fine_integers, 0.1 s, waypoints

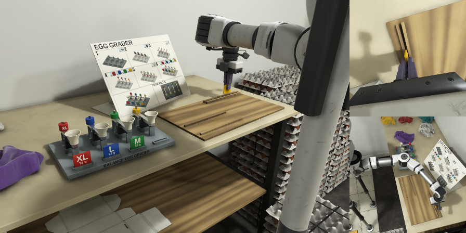R 853 -192 59, 2 0 -100, -97 -26 -2, 4. Base. Camera -154 518 423, 84 -38 -39, -41 -91 1
85258,-19174,5896,-24820,19051,-190,383,0,0,0

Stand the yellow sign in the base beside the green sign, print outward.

82815,-15654,8281,-24833,19051,-172,0,-69,53,1
